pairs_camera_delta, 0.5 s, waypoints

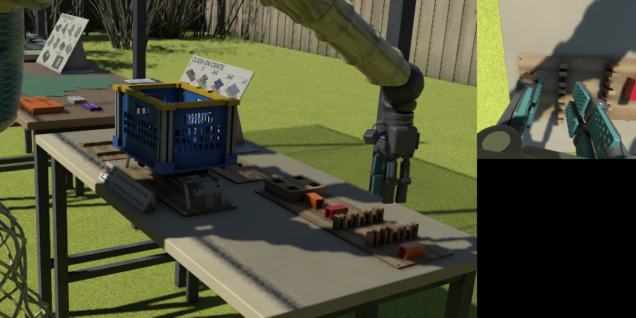R 318 68 1392, -6 96 26, -29 -27 92, 40. Base. Camera 562, 5 -96 -27

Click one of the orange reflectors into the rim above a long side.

position x=+47 y=+59 z=-24 rotation rx=+0.7 ry=-9.7 rz=-3.3 | base forward=+0 left=+0 turn_left=+0.0
